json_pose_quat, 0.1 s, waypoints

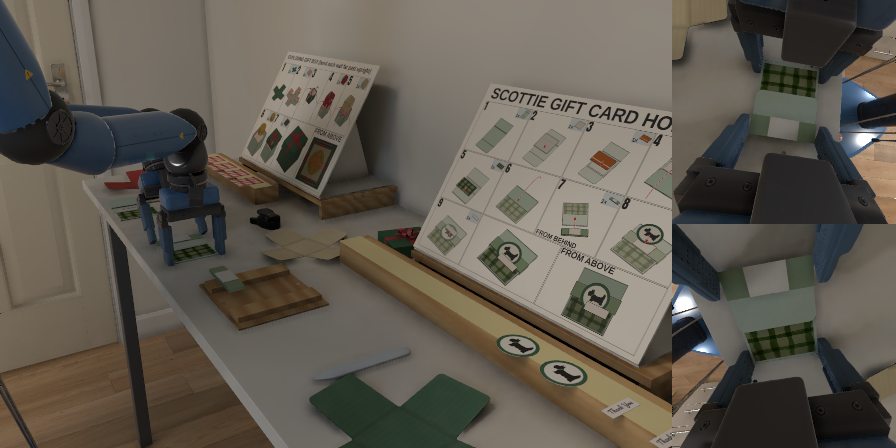R 481 19 12, 0 0 -100, 99 -13 0, 86. L 493 114 20, -9 -56 -82, -99 15 0, 88. Base. Camera 37 -956 452, 58 73 -35, 78 -62 -1
{"right": {"position": [0.481, 0.019, 0.012], "rotation": [0.000, 0.751, 0.661, -0.002], "gripper": 0.086}, "left": {"position": [0.493, 0.114, 0.020], "rotation": [0.228, 0.622, -0.724, 0.193], "gripper": 0.088}, "base": [0.000, 0.000, 0.000]}

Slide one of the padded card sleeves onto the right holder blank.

{"right": {"rotation": [-0.001, 0.752, 0.659, -0.002], "gripper": 0.083}, "left": {"position": [0.491, 0.088, 0.020], "rotation": [0.226, 0.626, -0.720, 0.195], "gripper": 0.086}, "base": [-0.001, -0.001, 0.000]}
